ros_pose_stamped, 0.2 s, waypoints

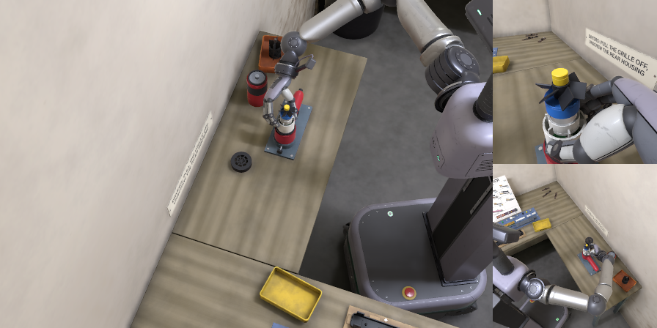R 469 -185 108, -25 72 -65, 94 34 1, 40, tips 13 11 104, 17 63 105, 3 64 105, -11 59 102. Camera 627 664 1480, -3 -47 -88, -99 11 -3
pose: {position: {x: 0.4689, y: -0.1847, z: 0.1075}, orientation: {x: -0.519, y: -0.744, z: -0.246, w: 0.341}}
gripper: {position: 0.0398}
thumb: {thumb_x: 0.0126, thumb_y: 0.0111, thumb_z: 0.1044}
index: {index_x: 0.0172, index_y: 0.0634, index_z: 0.1051}
middle: {middle_x: 0.0031, middle_y: 0.0636, middle_z: 0.1050}
ring: {ring_x: -0.0107, ring_y: 0.0587, ring_z: 0.1018}

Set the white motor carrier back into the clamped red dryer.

pose: {position: {x: 0.4696, y: -0.1849, z: 0.1059}, orientation: {x: -0.509, y: -0.751, z: -0.242, w: 0.345}}
gripper: {position: 0.0249}
thumb: {thumb_x: 0.0133, thumb_y: 0.0351, thumb_z: 0.0994}
index: {index_x: 0.0169, index_y: 0.0491, index_z: 0.1020}
middle: {middle_x: 0.0035, middle_y: 0.0554, middle_z: 0.1030}
ring: {ring_x: -0.0104, ring_y: 0.0561, ring_z: 0.1012}
